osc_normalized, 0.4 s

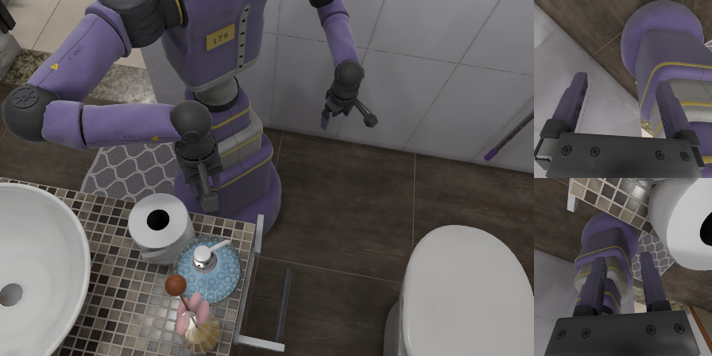R 309 -199 517, 13 -5 -99, -19 -98 2, 33. L 226 235 290, 0 0 -100, 0 -100 0, 68. Camera 632 -315 1228, -34 28 -90, 57 82 4

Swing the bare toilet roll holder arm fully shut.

[0.048, 0.341, -0.330, -0.089, -0.280, -0.344, 0.56, 0.001, 0.003, -0.001, 0.000, 0.000, 0.000, -1.00]
